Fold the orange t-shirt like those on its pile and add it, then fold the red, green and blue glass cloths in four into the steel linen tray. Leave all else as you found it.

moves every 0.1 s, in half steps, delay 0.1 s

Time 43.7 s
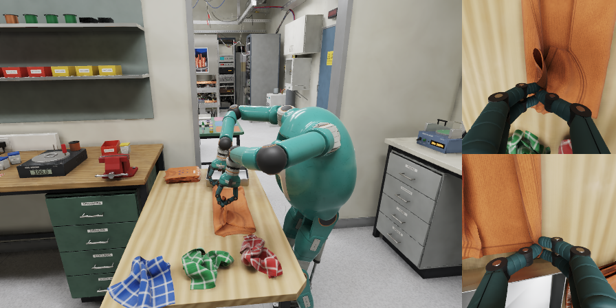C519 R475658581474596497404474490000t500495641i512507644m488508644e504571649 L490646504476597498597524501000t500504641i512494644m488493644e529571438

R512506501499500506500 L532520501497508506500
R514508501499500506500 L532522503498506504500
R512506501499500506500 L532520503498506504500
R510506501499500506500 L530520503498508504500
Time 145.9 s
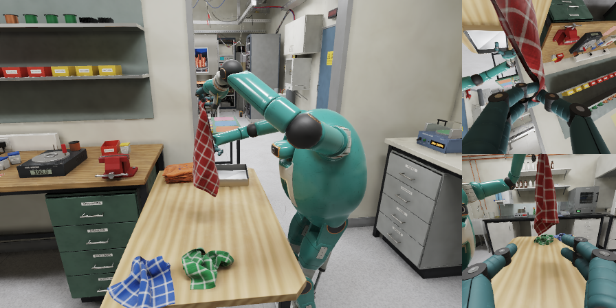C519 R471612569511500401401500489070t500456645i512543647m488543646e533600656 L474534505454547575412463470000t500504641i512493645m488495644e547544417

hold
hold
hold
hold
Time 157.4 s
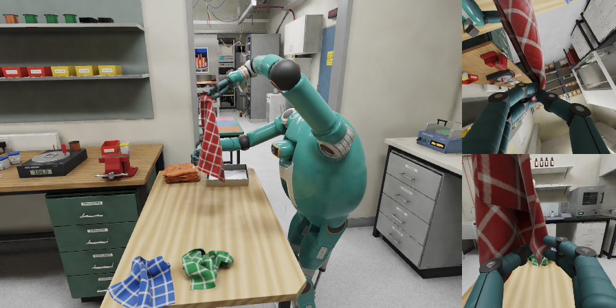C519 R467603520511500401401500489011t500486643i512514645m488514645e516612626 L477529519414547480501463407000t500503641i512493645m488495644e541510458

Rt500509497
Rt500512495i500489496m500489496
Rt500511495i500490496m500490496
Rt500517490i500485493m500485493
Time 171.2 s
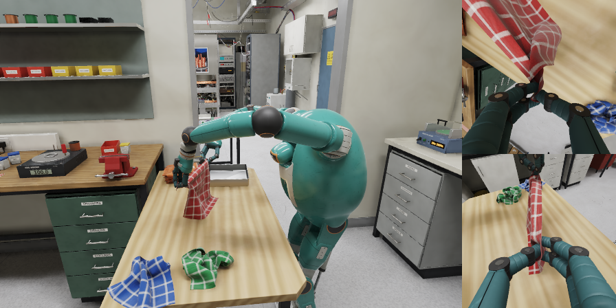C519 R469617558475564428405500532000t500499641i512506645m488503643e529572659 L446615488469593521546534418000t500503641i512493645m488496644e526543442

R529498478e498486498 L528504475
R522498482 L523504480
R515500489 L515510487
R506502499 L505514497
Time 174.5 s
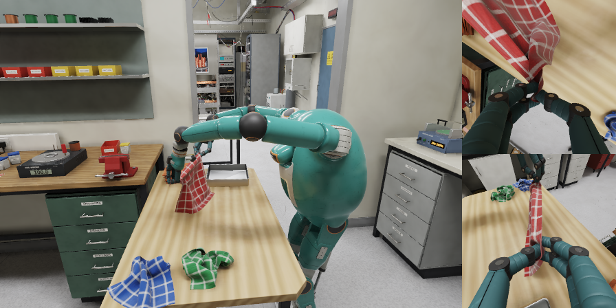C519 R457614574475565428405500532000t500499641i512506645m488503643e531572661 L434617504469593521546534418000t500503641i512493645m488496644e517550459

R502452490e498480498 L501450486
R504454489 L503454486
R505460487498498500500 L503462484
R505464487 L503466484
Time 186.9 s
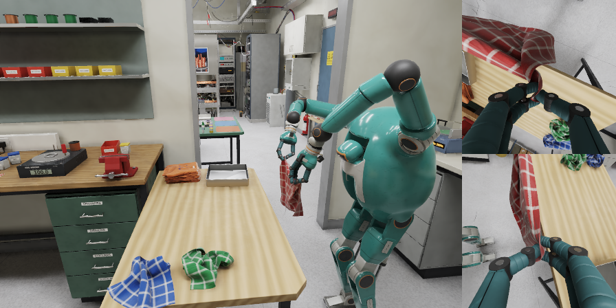C519 R566619570473582449404474510000t500499641i512506645m488503644e610563668 L564617497467592518536530412000t500503641i512493645m488496644e626512454

R490512501 L492520501480520496500
R490514501 L492524499480518496500
R490516501 L490526499480518498500
R492518501500502502500 L490528499482518498500
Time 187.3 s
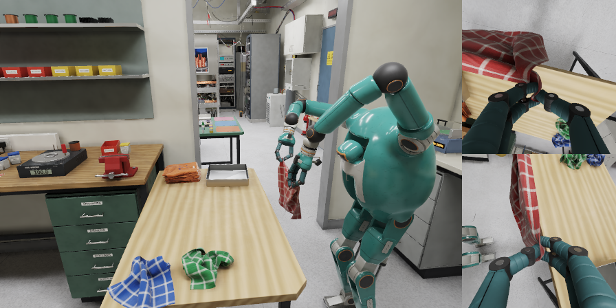C519 R564622570473582449404474510000t500499641i512506645m488503644e609565668 L562621497471595508522514403000t500503641i512493645m488496645e621514460

R492524501 L492534497488512499500
R492530501 L494542495
R492542501 L494552495
R492550501 L492558495
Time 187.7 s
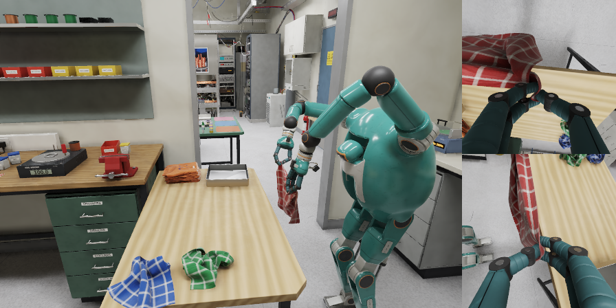C519 R562627569472582449404474510000t500499641i512506645m488503644e608568667 L560628497473596502513506401000t500503641i512492645m488496645e615517465

R492554501 L492560495
R490552503 L494558497
R490546503e495518493 L492552497e474534515
R486538502 L489540495e478536502
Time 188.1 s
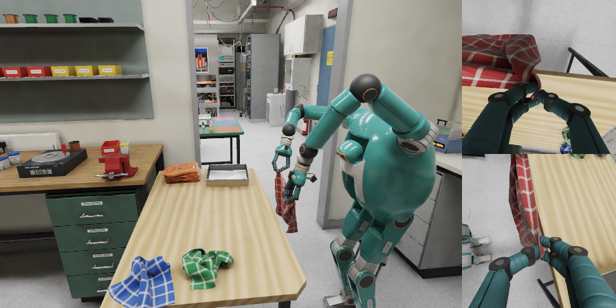C519 R560638569472582449404474510000t500499641i512506645m488503644e606574666 L558640497472596502513506401000t500503641i512492645m488496645e608523471

R478526500 L479530494e482532496
R470522499 L471524493e483534492
R456516497 L457516491e484538482
R446512496 L445514490e484544478
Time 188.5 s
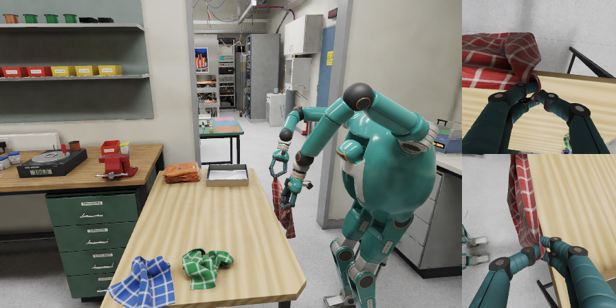C519 R556644569472582450404474510000t500499641i512506645m488503644e604577663 L554647496472596502513506401000t500503641i512492645m488496645e604530471

R436508495 L437512489e482550478
R434504495 L435506489500500500500e486546482
R458504497 L459506491e489532489
R484498502 L482500496
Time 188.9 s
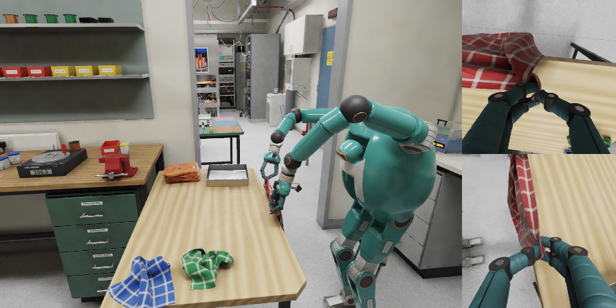C519 R544646567472582450404474510000t500499641i512506645m488503644e599579657 L542649495473596502514506401000t500503641i512492645m488496645e601540466

hold
hold
hold
B503500500
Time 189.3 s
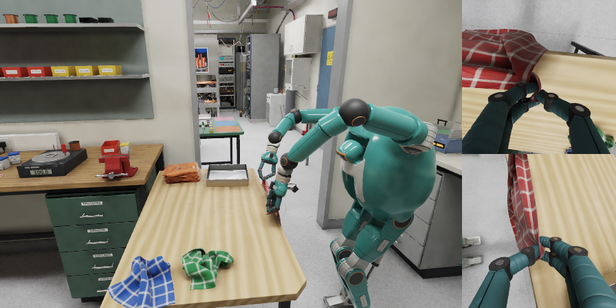C519 R542646567472582450404474510000t500499641i512506645m488503644e598580657 L540649495473596502513506401000t500503641i512492645m488496645e600541466

B511500500
B524500500
B539500500
B551500500
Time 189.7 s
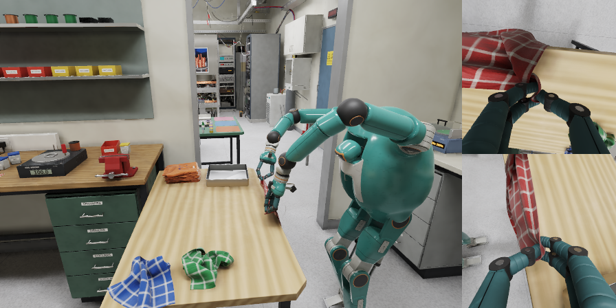C519 R538645567472582450404473510000t500499641i512506645m488503644e594580656 L536649494472596502513506401000t500503641i512492645m488496645e596541466

R492504501 B559500500
B560500500
B556500500
B550501500
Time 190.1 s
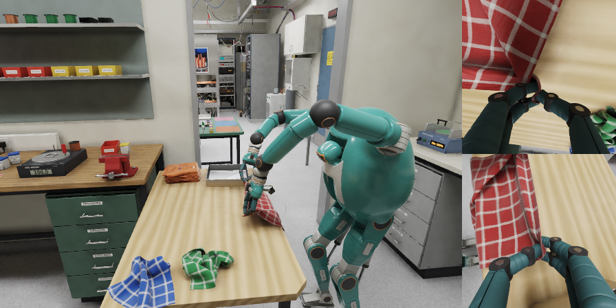C519 R516646565472582450404474510000t500499641i512506645m488503644e570580654 L515650492473596502513506401000t500503641i512492645m488496645e572541463

B539501501
B524500501
hold
hold
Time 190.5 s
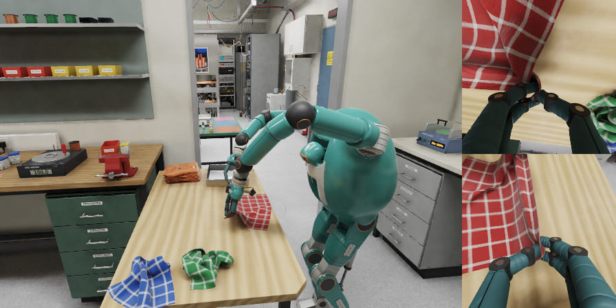C519 R496647562473582450404474510000t500499641i512506645m488503644e553580651 L495650489473596502514506401000t500503641i512492645m488496645e555541461

hold
hold
hold
hold
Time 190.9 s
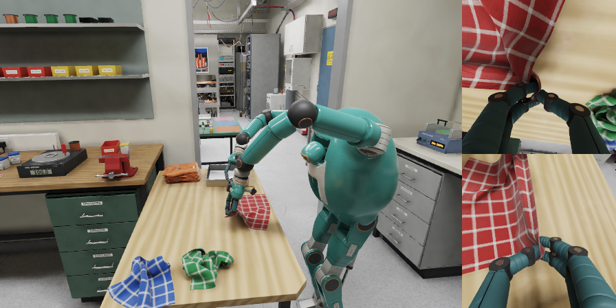C519 R497646562472582450404473510000t500499641i512506645m488503644e553580652 L495649489473596502514506401000t500503641i512492645m488496645e556541461

L500498496
hold
hold
hold
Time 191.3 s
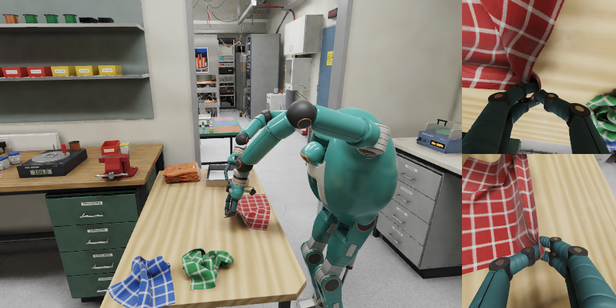C519 R496646562472582450404474510000t500499641i512506645m488503644e553580652 L495649489473596502514506401000t500503641i512492645m488496645e556541461

R484500498 L484500498500500500500
R470498497 L470498497
R464496496 L464498494
R464496498 L463498492
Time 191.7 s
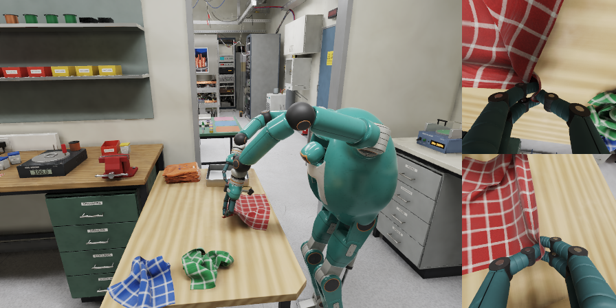C519 R493646561472582450404474510000t500499641i512506645m488503644e552580650 L492649489473596502514506401000t500503641i512493645m488496645e555543461

R464496498 L463498492
R462496498500500500500 L462498494
R462496498 L462498494
R464496498 L463498492
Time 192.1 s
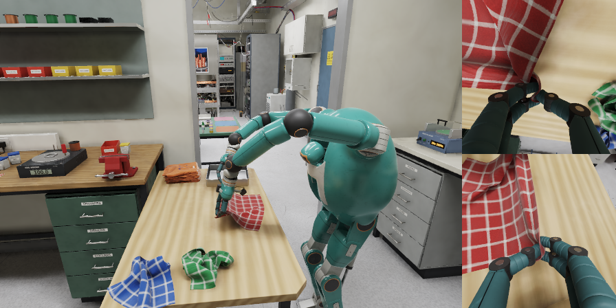C519 R486646561472582450404474510000t500499641i512506645m488503644e549581646 L484649488473596502514506401000t500503641i512493645m488496645e553549460

R464496498500498500500 L463498492500498502500
R466496498 L465498492
R478498500 L478500496
hold
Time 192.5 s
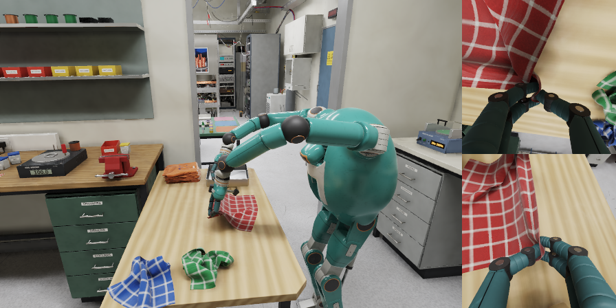C519 R478645560473582449404474509000t500499641i512506645m488503644e546583641 L477648487473596502514506401000t500503641i512492645m488496645e551554462

R498498502 L498498496
hold
hold
hold
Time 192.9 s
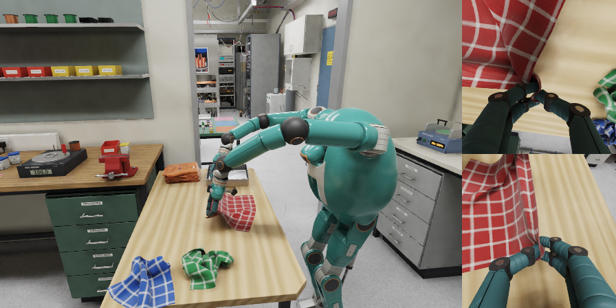C519 R477645560473582450404474509000t500499641i512506645m488503644e546583640 L476648487473596502514506401000t500503641i512492645m488496645e551555462

hold
R502500502 L502500498 B501500500
R506500503 L506500497 B503500500
R509500505 L508500497 B505500500
R513500506 L510500497 B507500500
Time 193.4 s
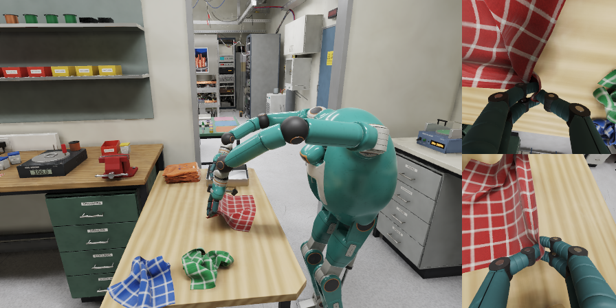C519 R477645560473582449404474509000t500499641i512506645m488503644e545583641 L476648487472596502514506401000t500503641i512492645m488496645e551554462

R518500504 L516500500 B509500500
R519500506 L520498500498500500500 B510500500
R523500507e508488517 L524500499 B512500500
R527500507 L526500499 B513500500
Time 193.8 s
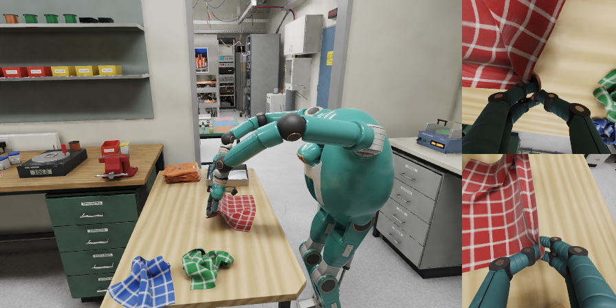C519 R478645560473582450404474509000t500499641i512506645m488503644e543582643 L476648488473596502514506401000t500503641i512492645m488496645e548551461

R528500505 L526500499 B514501500
R530500505 L530500501 B515501500
R531500507 L530498499 B516500500
R531500507 L532500502 B516500500
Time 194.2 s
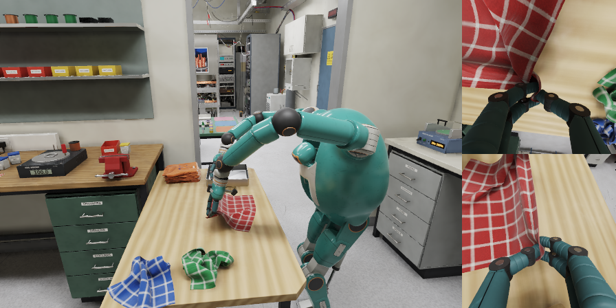C519 R478645560473582450404474509000t500499641i512506645m488503644e540581646 L476648487473596502514506401000t500503641i512492645m488496645e544547459

R531502509 L532500502 B516500501
R533500508 L534500500 B516500501
R534498506 L532500500 B516500500
R532500506 L532500502 B516501500
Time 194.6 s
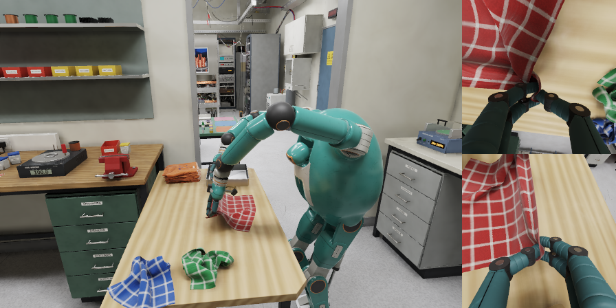C519 R478645560473582449404474509000t500499641i512506645m488503644e535580649 L476648487472596502514506401000t500503641i512492645m488496645e539542459

R529500507 L530500499 B515501500
R529500507 L530500499 B514500500
R528498505500502500500 L528500499 B513500500
R523498507 L524500501 B511500500
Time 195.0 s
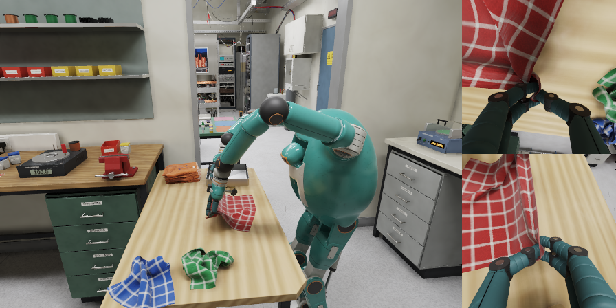C519 R478645560473582449404474509000t500499641i512506645m488503644e532579651 L476648487472596502514506401000t500503641i512492645m488496645e533537459

R520500504500500500500 L520500500 B510500500
R516500504 L518500498 B508500500
R514498504 L514500498 B507500500
R509498505 L510500499 B505500500
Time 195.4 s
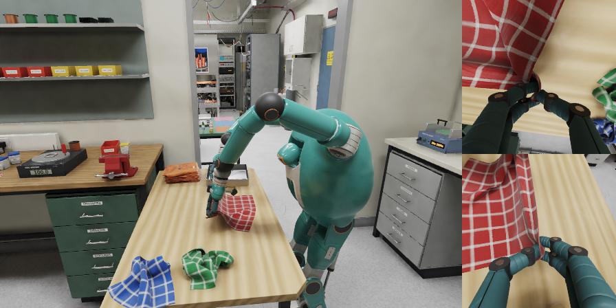C519 R477645560473582450404474510000t500499641i512506645m488503644e529579652 L475648487472596502515506401000t500503641i512492645m488496645e530534460

R506498505 L508500499
hold
hold
R502500502
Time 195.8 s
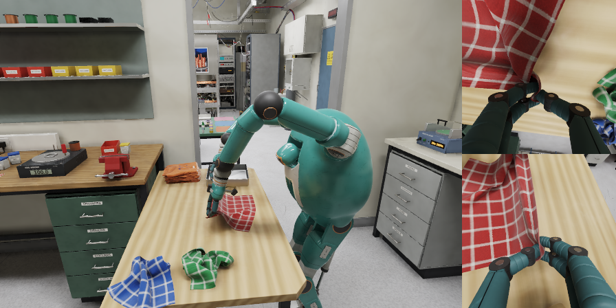C519 R478645560473582450404474510000t500499641i512506645m488503644e528578653 L476648487472596502514506401000t500503641i512492645m488496645e529533461

hold
hold
hold
R488510497498494498500 L494512495498506496500
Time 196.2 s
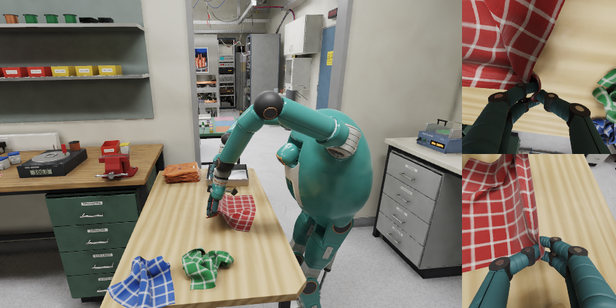C519 R478645560473582450404474510000t500499641i512506645m488503644e528578653 L476648488472596502514506401000t500503641i512492645m488496645e529533461

R475520493498488496500 L491522491497512490500
R469524492499486494500 L487530487495516487500
R469520492497484494500 L487526487495516487500
R472518495496484496500 L489524491495516487500e491548475
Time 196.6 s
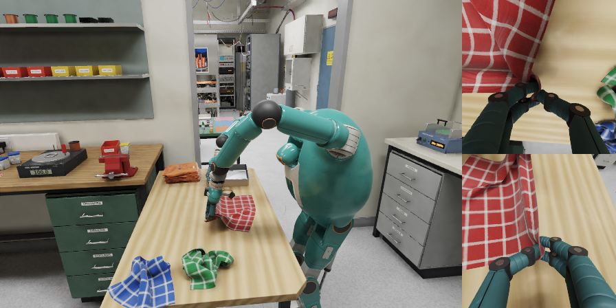C519 R474649559479582447403477503000t500499641i512506645m488503644e526581650 L474652486478598502507504400000t500503641i512492645m488496645e527540457

R476518495498486496500 L489522491495516489500e493552475
R478520496 L489524489497514492500t500479487
R478516498 L489520489497512494500
R482520500500498500500 L493522491497512492500m500519489
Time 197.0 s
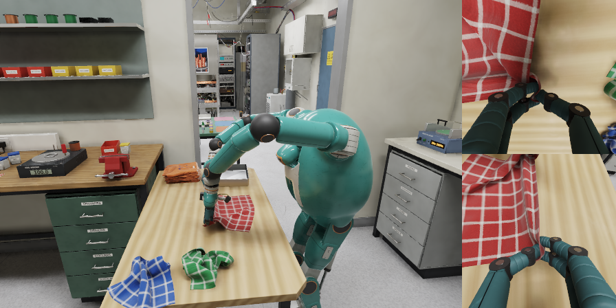C519 R469653557486582445402480495000t500499641i512506645m488503644e523585645 L472656485486599501497501400000t500503641i512492645m488496645e526550453

R482516500 L493518493499512494500
R484514500 L493518493499510494500i500523488
R488512501 L495516493496510496500
R492508503 L496510496t500486492i500517492m500513493
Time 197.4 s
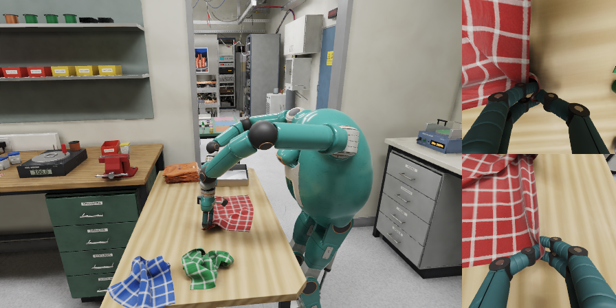C519 R465657556487582445402481494000t500499641i512506645m488503644e521588642 L470661484492600501488500401000t500503641i512492645m488496645e524556453

R496502504 Lt500501500i500504498m500500499
L499502494t500511504i500496501m500492502
Lt500513504i500495501m500490502
Lt500512504i500496501m500491502
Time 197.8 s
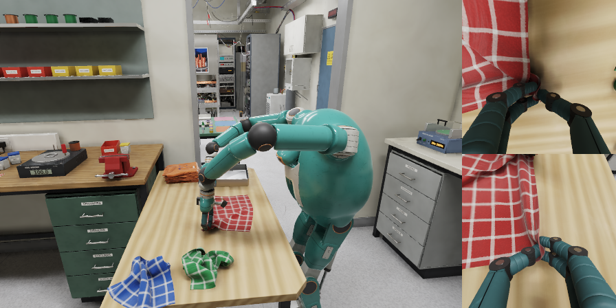C519 R464658556487582445402480494000t500499641i512506645m488503644e521589641 L470662484493600500486499401001t500509644i512489646m488491646e524557453

L500498500500502500500t500505501m500496500
Lt500501500i500499500m500499500
Lt500501500i500498500m500498500
Li500498500
hold
Lt500501500
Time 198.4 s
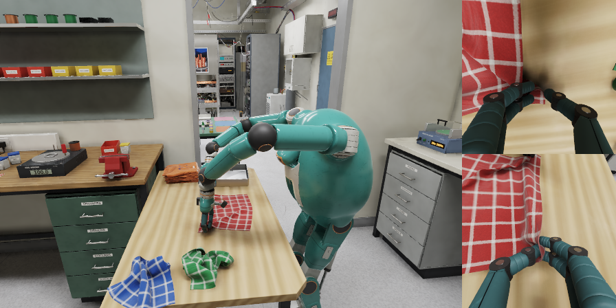C519 R464657556487582445402480494000t500499641i512506645m488503644e521589641 L470662484493600500485499401015t500517646i512484647m488484647e524557453

Lt500503500i500497500m500497500
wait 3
Lt500503500i500497500m500497500
Lt500503500i500497500m500496500
Li500497500m500497500
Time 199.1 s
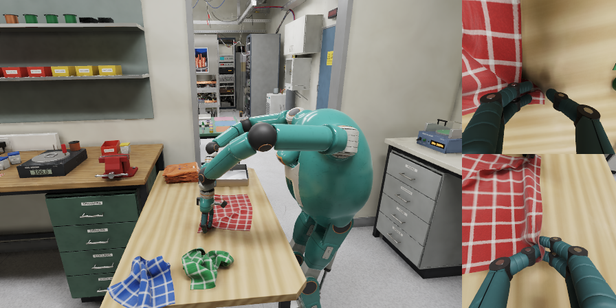C519 R464657556487582445402480494000t500499641i512506645m488503644e521589641 L470662484493600500485499401022t500520646i512481647m488481647e524557453

hold
Lt500503500i500497500m500497500
Lt500503500i500497500
hold
hold
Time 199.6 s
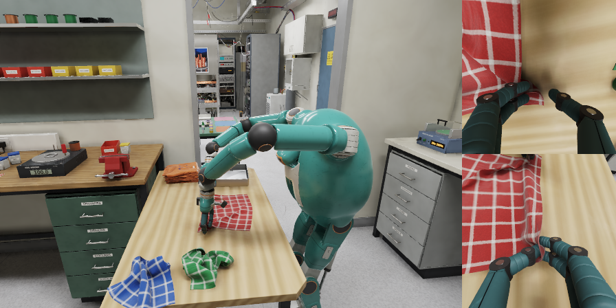C519 R464657556487582445402480494000t500499641i512506645m488503644e521589641 L470662484493600500485499401031t500525646i512476647m488476647e524557453

Lt500503500i500497500m500497500
Lt500503500m500497500
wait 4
Lt500503500i500497500m500497500
hold
L500498500
hold
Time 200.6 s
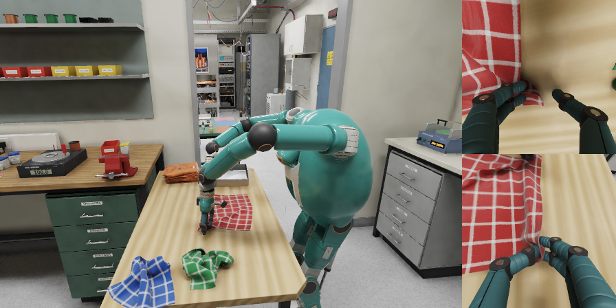C519 R464657556487582445402480494000t500499641i512506645m488503644e521589641 L470662484493600500485499401042t500530646i512471647m488471647e524557453

hold
hold
L498498500
L498488498500504498500
L498474496500508496500
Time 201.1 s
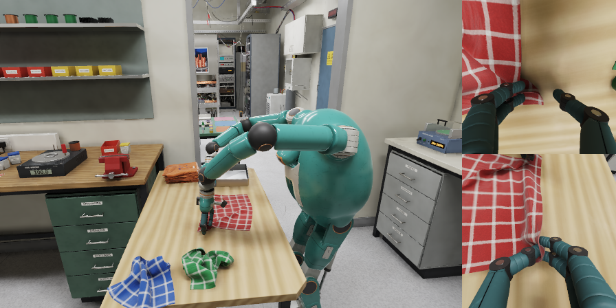C519 R464657556487582445402480494000t500499641i512506645m488503644e521589641 L470661484493600500485499401044t500531646i512470647m488470647e524557453

L496466496498512496500
L496468496499512494500
L496470496499512494500
L496468496498512496500
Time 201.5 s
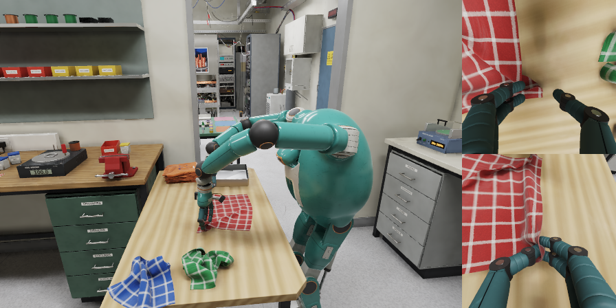C519 R464657556487582445402480494000t500499641i512506645m488503644e521589641 L470654483497600500477500403044t500531646i512470647m488470647e525555452

L496466496500512496500
L496468496500510496500
L498482498
L500494500498502498500
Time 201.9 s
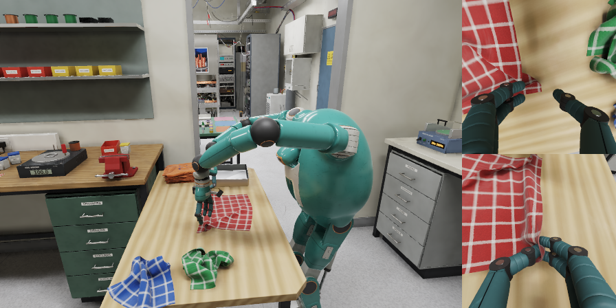C519 R464657556487582445402480494000t500499641i512506645m488503644e521589641 L469648482499600500469500405044t500531646i512470647m488470647e526553451

hold
L500500500500502500500
L500500500
hold
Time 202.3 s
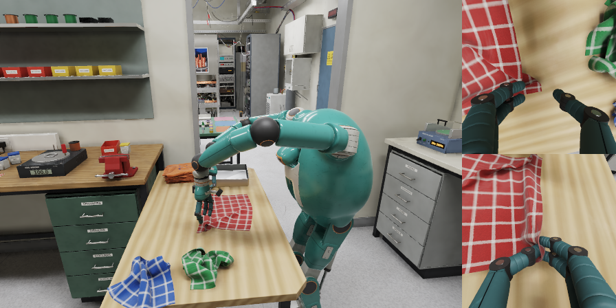C519 R464658556487582445402480494000t500499641i512506645m488503644e521589641 L469647482500600500468500405044t500531646i512470647m488470647e525552451

L498502502500498500500t500498499i500502499m500501499
L491514511500492500500t500495499i500504499m500504499
L484526520502488500500t500496500i500504500m500504500
L481530522502486500500t500494499i500504499m500504499
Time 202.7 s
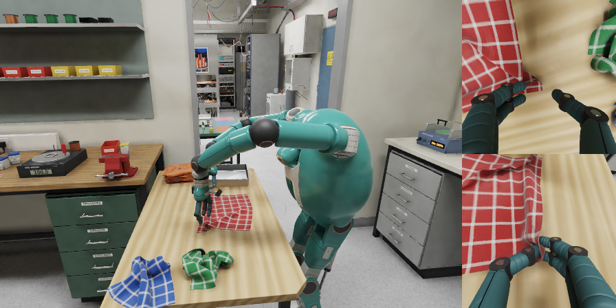C519 R464657556487582445402480494000t500499641i512506645m488503644e521589641 L468649483500600500472500404038t500528645i512473646m488472646e525553452

L482528520502484500500t500486496i500511497m500511497
L486526519502484500500t500499500i500501500m500501500
L490524515502484500500t500494498i500505499m500505499
L493522511502488500500t500503502i500500502m500500502
